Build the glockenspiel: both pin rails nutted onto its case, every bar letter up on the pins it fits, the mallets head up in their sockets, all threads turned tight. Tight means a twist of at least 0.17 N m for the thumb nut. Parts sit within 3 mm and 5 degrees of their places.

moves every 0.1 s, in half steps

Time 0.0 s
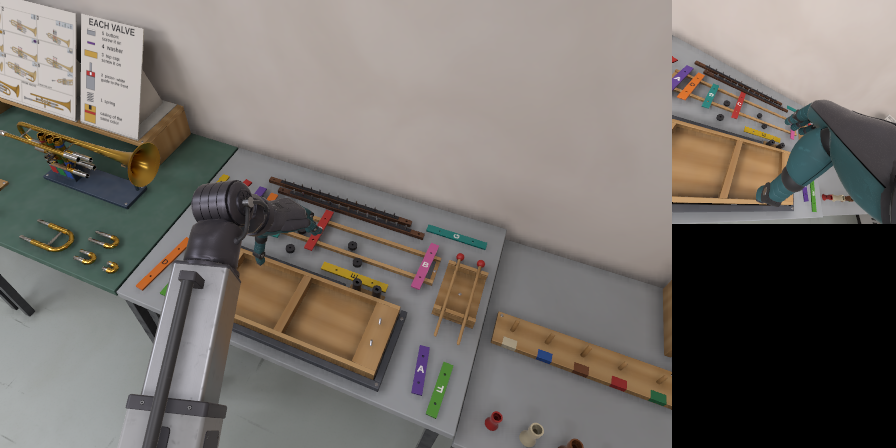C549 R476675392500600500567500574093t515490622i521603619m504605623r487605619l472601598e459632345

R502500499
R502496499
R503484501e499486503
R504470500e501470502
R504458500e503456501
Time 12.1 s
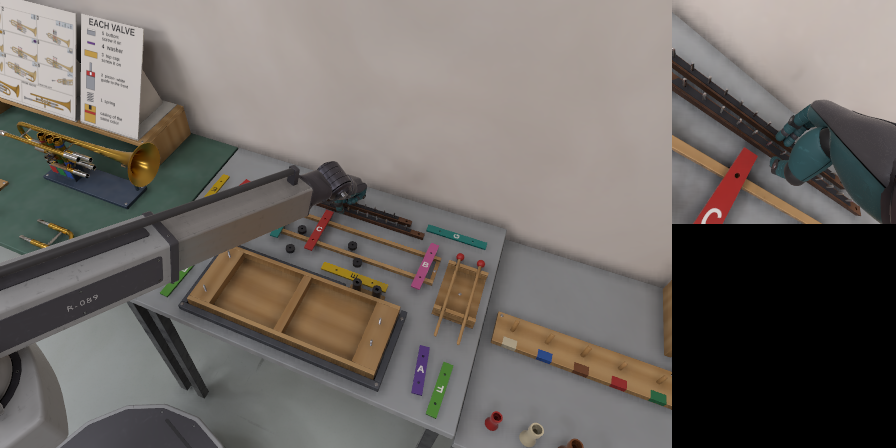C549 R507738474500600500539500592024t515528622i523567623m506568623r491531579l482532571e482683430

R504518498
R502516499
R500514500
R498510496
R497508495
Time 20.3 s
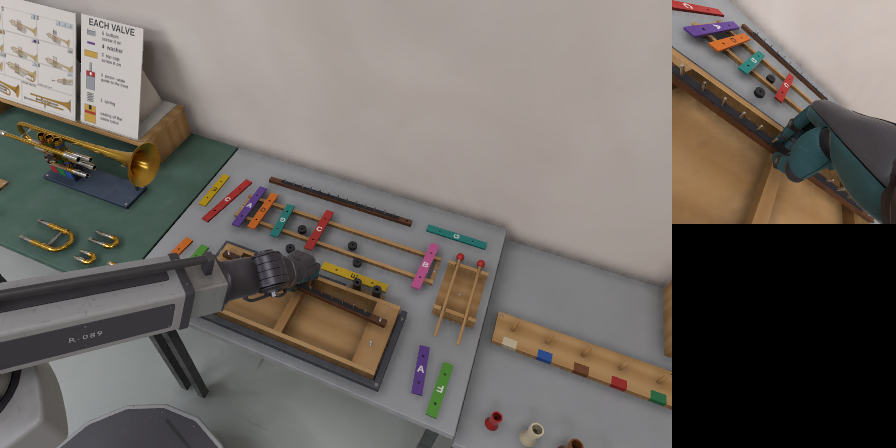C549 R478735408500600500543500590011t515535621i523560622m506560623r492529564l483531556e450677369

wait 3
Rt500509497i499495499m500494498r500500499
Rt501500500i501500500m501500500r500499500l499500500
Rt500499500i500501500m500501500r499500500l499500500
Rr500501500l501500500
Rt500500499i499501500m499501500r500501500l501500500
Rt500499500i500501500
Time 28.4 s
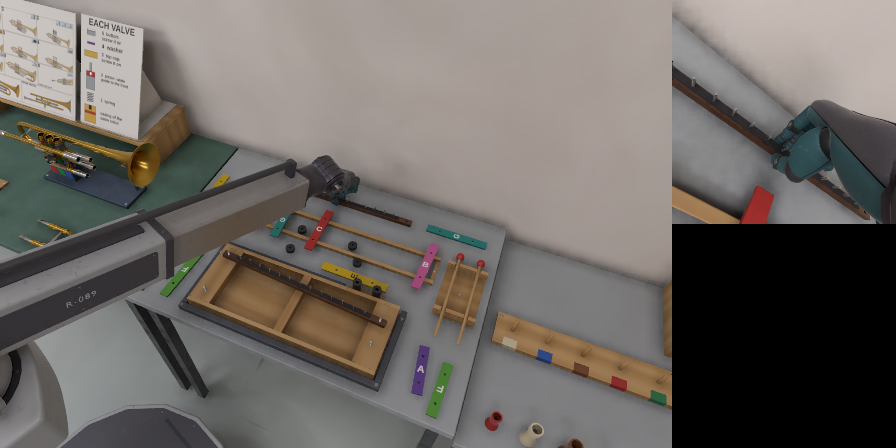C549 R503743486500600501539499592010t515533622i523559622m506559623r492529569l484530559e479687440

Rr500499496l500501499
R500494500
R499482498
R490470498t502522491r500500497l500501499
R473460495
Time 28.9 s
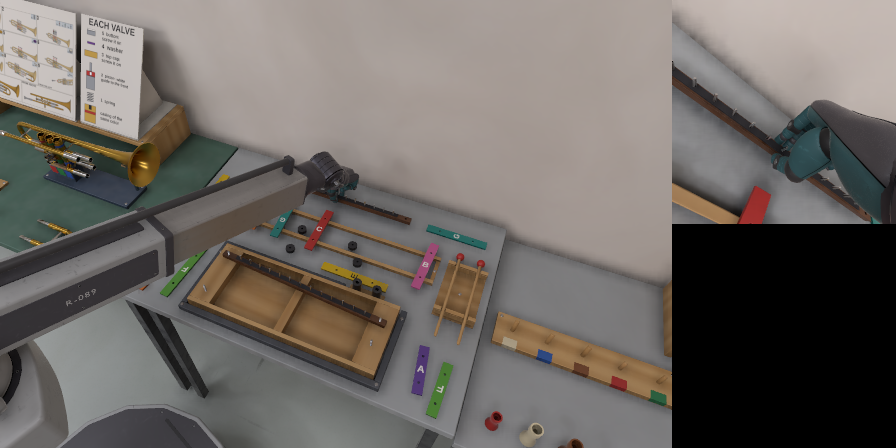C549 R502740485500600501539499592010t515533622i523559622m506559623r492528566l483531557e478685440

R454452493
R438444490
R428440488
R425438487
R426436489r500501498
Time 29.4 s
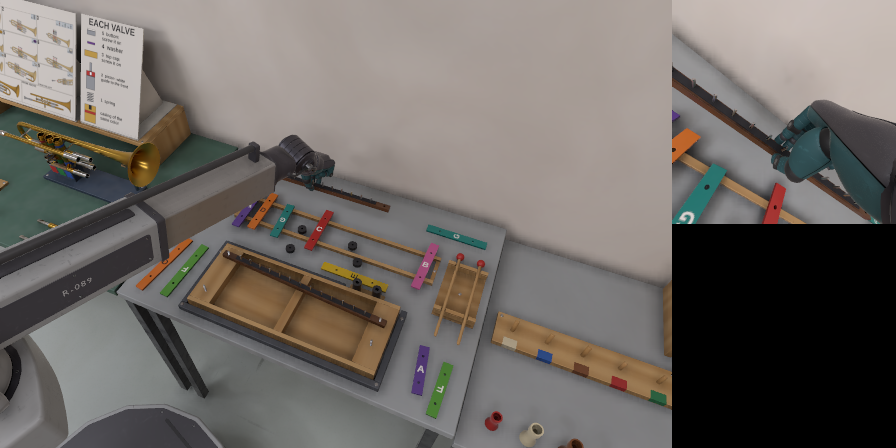C549 R486726483500600501539499592010t515533622i523559622m506559623r492528565l483531556e463672436

R428438488
R426436489498498501500
R427436486
R428436488
R428438488
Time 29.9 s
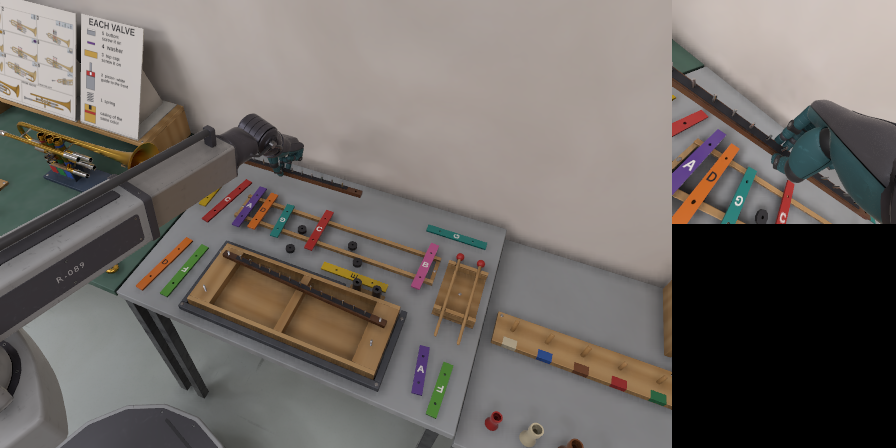C549 R464708480501600500538499593010t515533622i523559622m506559623r492529564l483531556e445657432

R426436489
R426436489500498500500
R428438488
R428438488
R428442488499498503500
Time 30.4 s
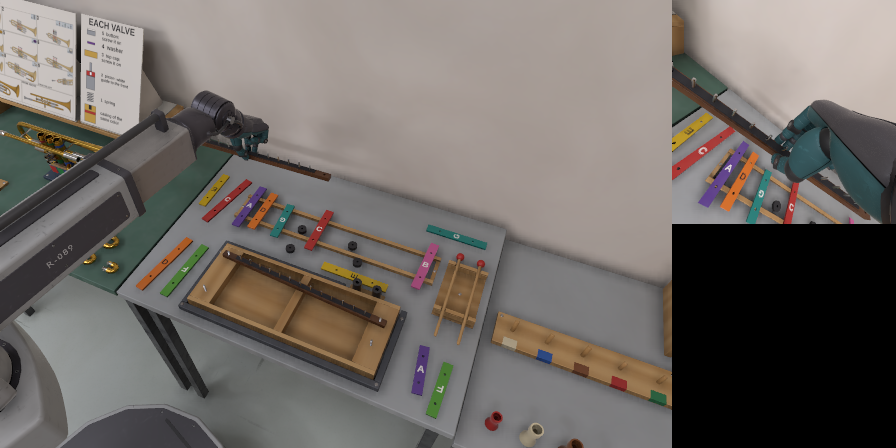C549 R446693477501600500537499593010t515533622i523559622m506559623r492529564l483531556e427643428

R424444490
R421460487
R415480485
R430492489
R464496495
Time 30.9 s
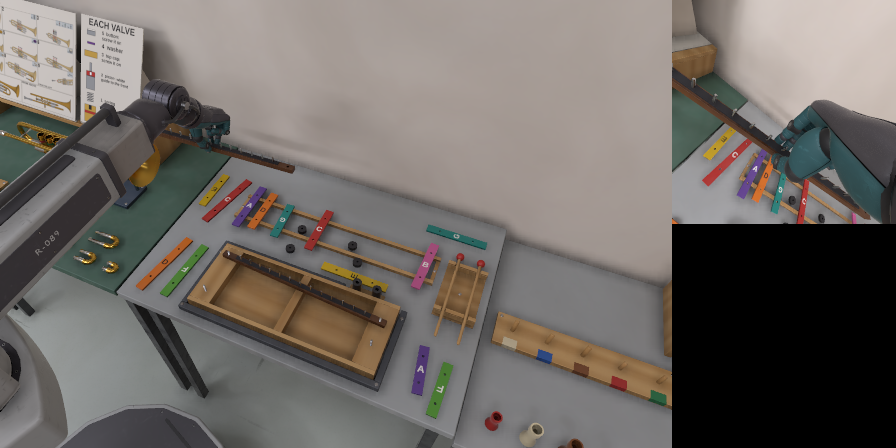C549 R424684474500600500537500593010t515533622i523559622m506559623r492529564l483531556e409636424

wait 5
R504500500
hold
hold
hold
B500499500
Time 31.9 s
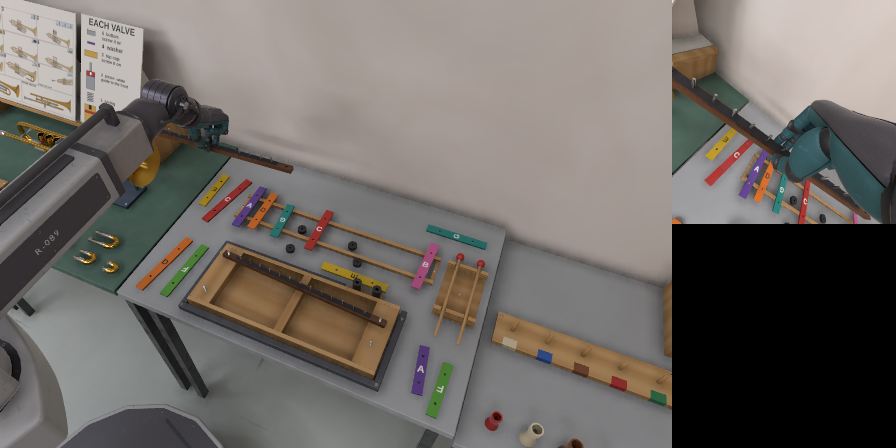C549 R424685474500600500536500593010t515533622i523559622m506559623r492529564l483531556e409636424

Rt501522491 B501494500
R504500498 B503486500
B505478500
B506472500
B507465500
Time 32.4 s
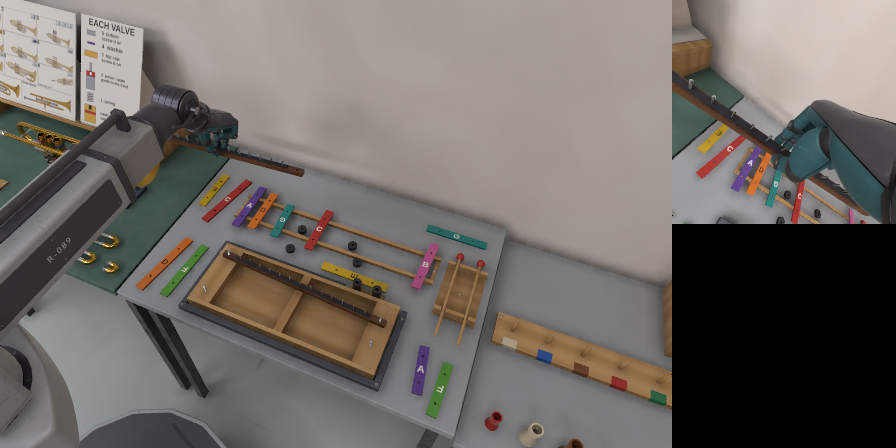C549 R432685469500600500536500593010t514533622i523558622m506559623r492529564l483531556e416636419

B508458500
B510452499
B511446499
B512442500
B513437500
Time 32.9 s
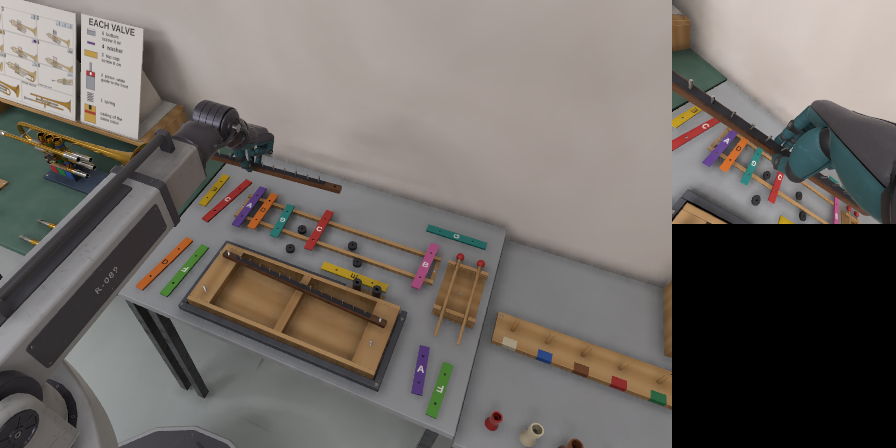C549 R452685457500600500537500593010t514533622i523558622m506559623r492529564l483531556e439636405

B514433500
B514429500
B514429499
B515426499
B515427500
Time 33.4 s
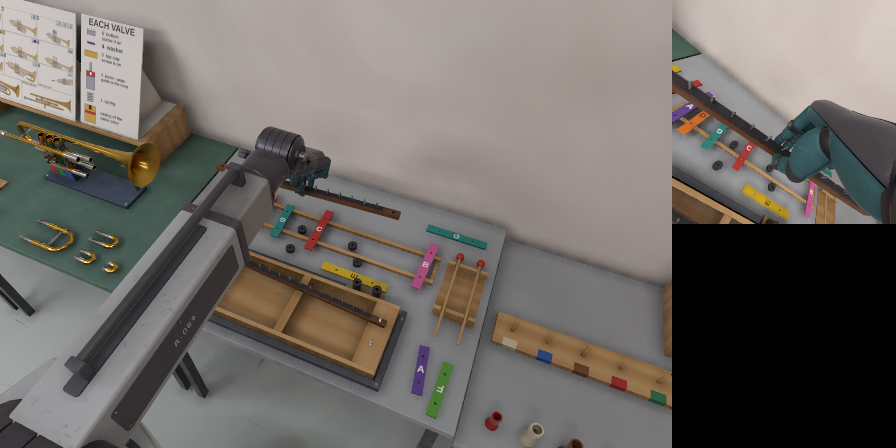C549 R487685436500600500537500593010t514533622i523558622m506559623r492529564l483531556e471636386

B515427500
B514427500
B514429500
B514434499
B513437499
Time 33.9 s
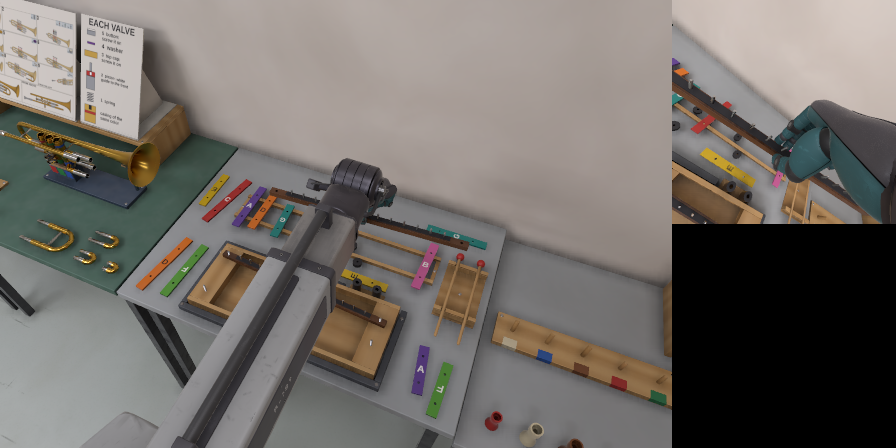C549 R519685416500600500537500593010t514533622i523558622m506559623r492529564l483531556e503636366

Rt503523491i499492498 B512440500
B511445500
B510450500
B509456500
B507464500
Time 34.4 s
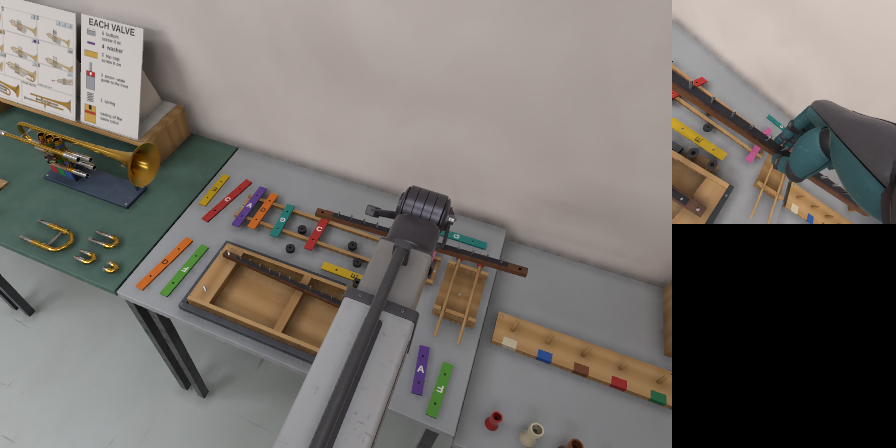C549 R544685402500600500537500593010t514533622i523558622m506559623r492529564l483531556e527636352

B506470499
B504478499
B503485500
B502492500
hold
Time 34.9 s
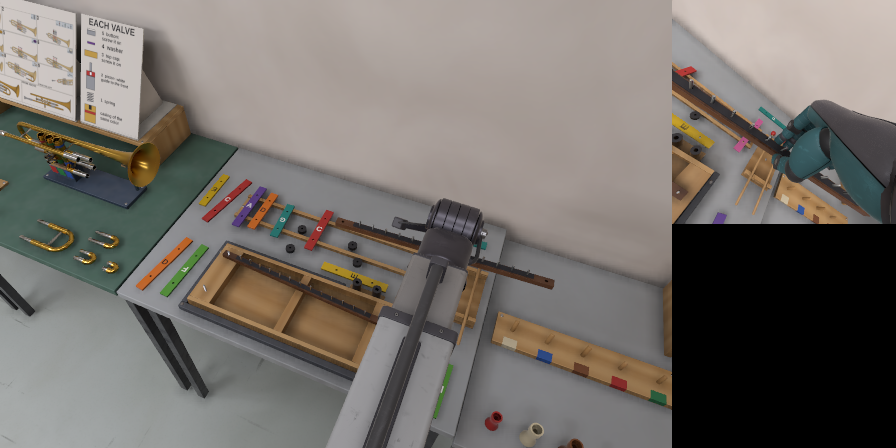C549 R553685396500600500537500593010t514533622i523558622m506559623r492529564l483531556e537636346

hold
hold
hold
R464500495
R427504491
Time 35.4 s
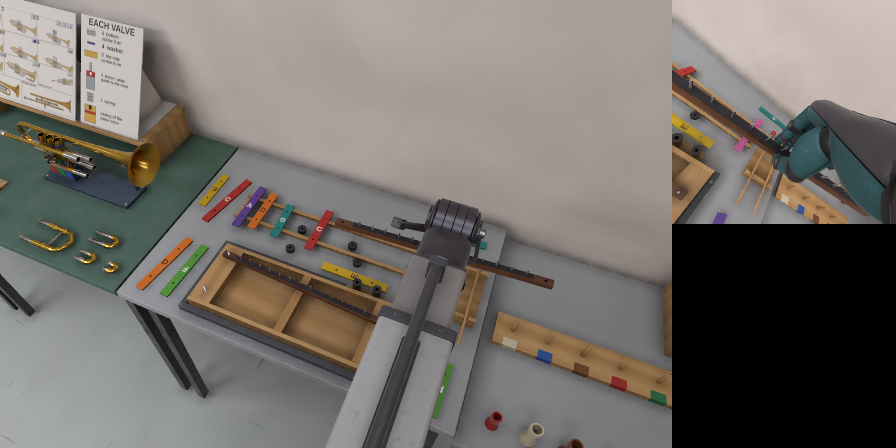C549 R550685396500600500537500593010t514533622i523558622m506559623r492529564l483531556e535636345

R410518488
R413532489500498500500
R417544489
R420550490
R424552490499498503500
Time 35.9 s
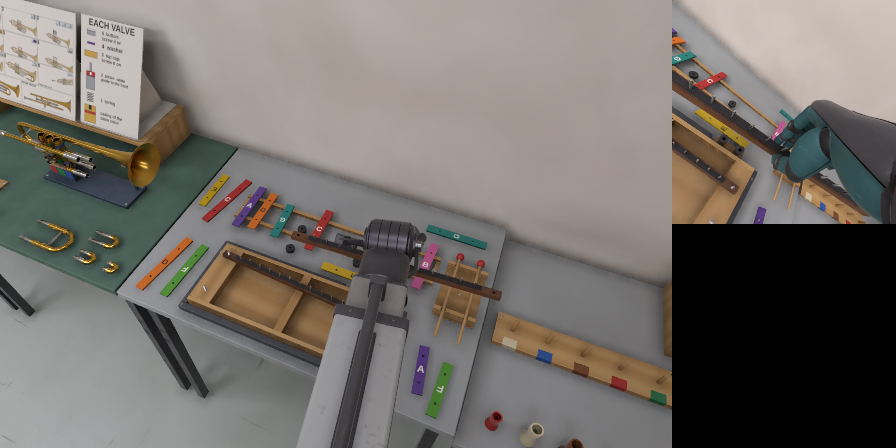C549 R527694393501600500536500593010t514533622i523558622m506559623r492529564l483531556e515643342

R424552490
R422552491500498500500
R421552492
R420552490501498502500
R421552489
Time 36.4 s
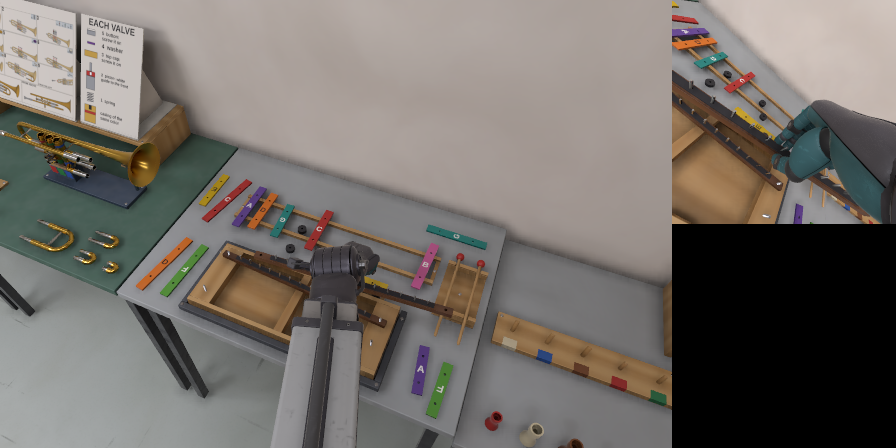C549 R506708391501600500535499594010t514533622i523558622m506559623r492529564l483531556e498654339

R421552489499498503500
R422552491
R421550492500498500500
R420544490500496500500
R415536490
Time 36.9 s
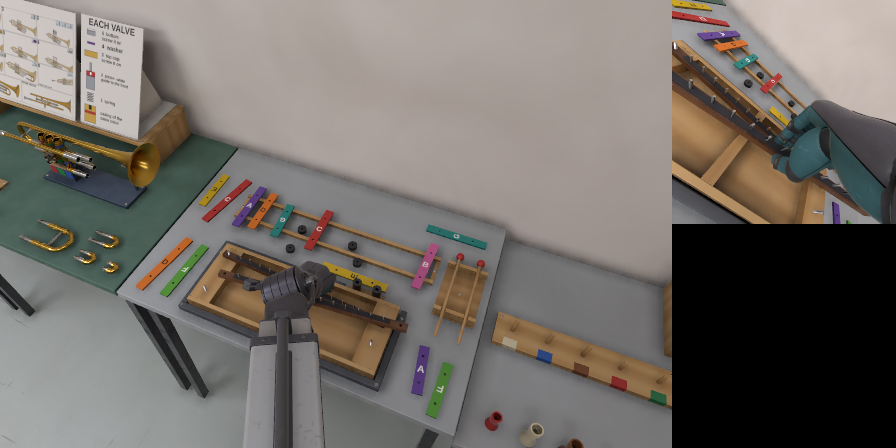C549 R484721389501600500533499594010t514533622i523558622m506559623r492529564l483531556e482665337

R418526491
R446514493
hold
hold
hold
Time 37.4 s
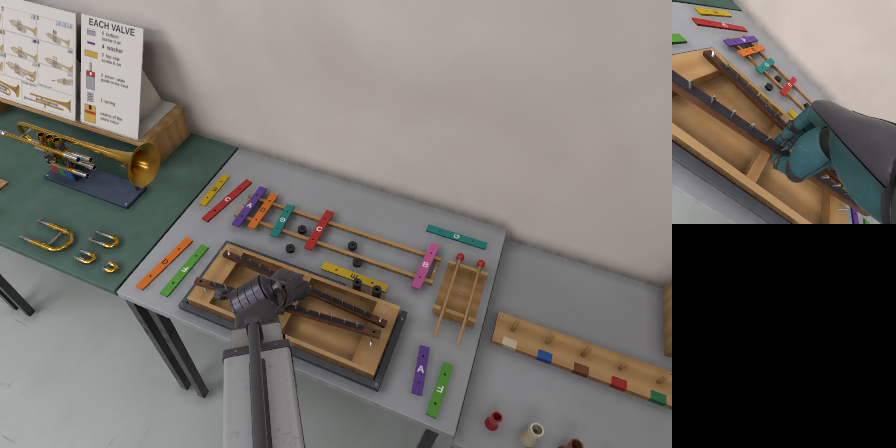C549 R473725387500600500533500594010t514533622i523558622m506559623r492529564l483531556e472668336

hold
R501504502501500502500
R501510502501502502500
R500514500501504502500
R500512500501504502500
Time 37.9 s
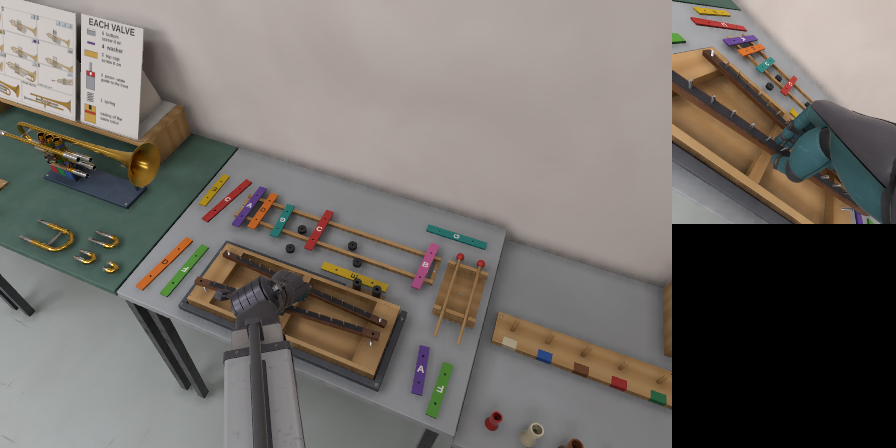C549 R472727387499600501534500594010t514533622i523558622m506559623r492529564l483531556e472670336

R500508500
hold
hold
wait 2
R504502500
R504504500t504523490
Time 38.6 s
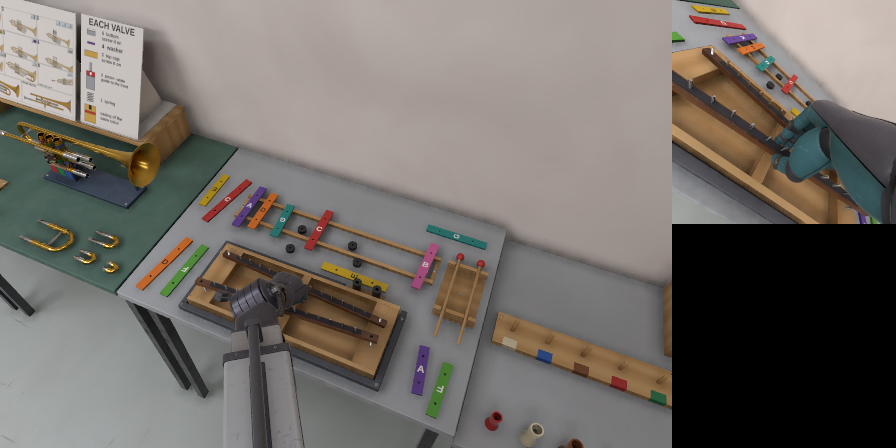C549 R472728387499600501535500594010t514533622i523558622m506559623r492529564l483531556e472671336

R504506500499500498500
R502508499
R502510499
R502510499
hold
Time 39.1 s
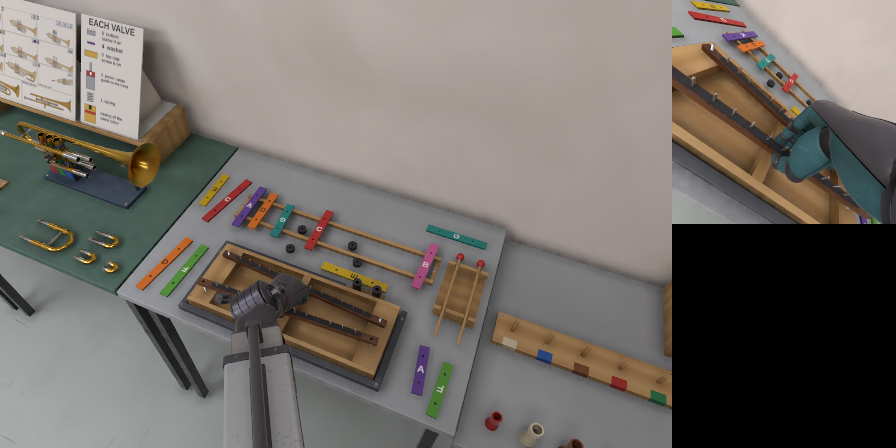C549 R472729387500600501535499594010t515533622i523559622m506559623r492529564l483531556e472672337

hold
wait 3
R503500501
R503492501500498500500
R502492499500496500500
R502494499
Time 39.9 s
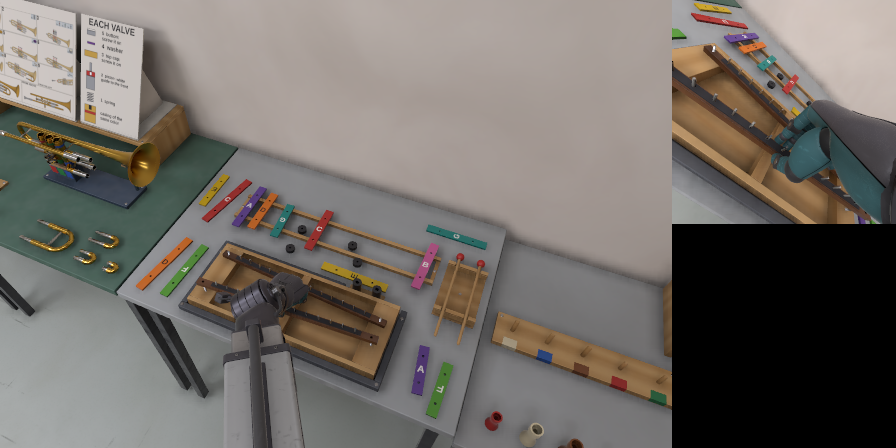C549 R472728387500600500533499594010t515533622i523559622m506559623r492529564l483531556e472671336

hold
hold
Rt502523490m500489495
hold
hold
hold
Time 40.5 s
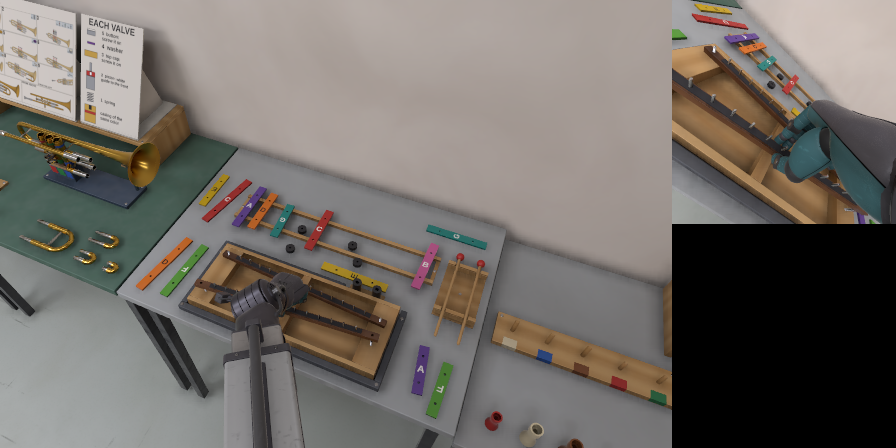C549 R472728387500600501533499594010t515533622i523559622m507559623r492529564l483531556e472671336

R502500499501500502500
hold
R503500501
R503502501
R503504501
